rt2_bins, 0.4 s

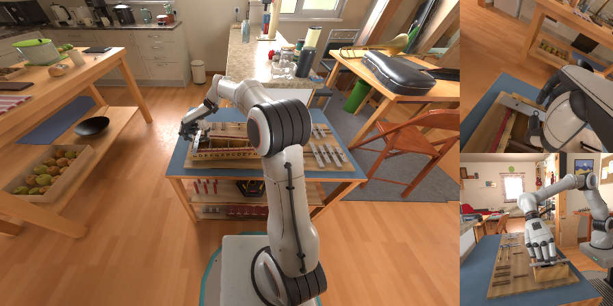R 578 326 815, -20 0 -98, 7 100 -1, 14, tips 24 41 155, 25 92 156, 9 62 104, -14 59 91, -31 57 81. Base. Head 0 48. Camera 21 157 1349, 67 0 -74, 0 -100 0

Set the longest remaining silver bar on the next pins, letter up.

0 128 128 156 128 128 128 228 128 128 128 128 128 128 128 127 129 128 128 129 127 128 130 128 128 128 128 128
